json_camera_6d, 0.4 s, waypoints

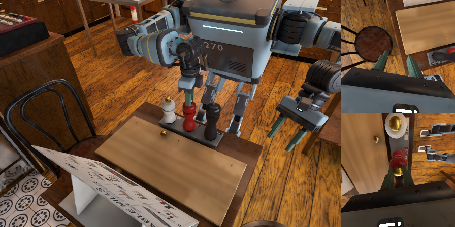R 73 -50 807, 5 75 66, 38 -63 68, 24. L 323 80 615, -37 84 41, -53 -55 65, 50. Base. Camera 1430, -5 -75 -66
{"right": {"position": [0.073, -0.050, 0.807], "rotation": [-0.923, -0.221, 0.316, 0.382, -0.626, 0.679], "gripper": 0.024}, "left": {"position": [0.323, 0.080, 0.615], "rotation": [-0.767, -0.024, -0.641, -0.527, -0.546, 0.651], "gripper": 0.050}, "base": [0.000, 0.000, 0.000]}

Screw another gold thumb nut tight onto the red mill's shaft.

{"right": {"position": [0.073, -0.050, 0.807], "rotation": [-0.923, -0.221, 0.316, 0.382, -0.626, 0.679], "gripper": 0.039}, "left": {"position": [0.323, 0.080, 0.615], "rotation": [-0.768, -0.023, -0.641, -0.527, -0.546, 0.651], "gripper": 0.050}, "base": [0.000, 0.000, 0.000]}
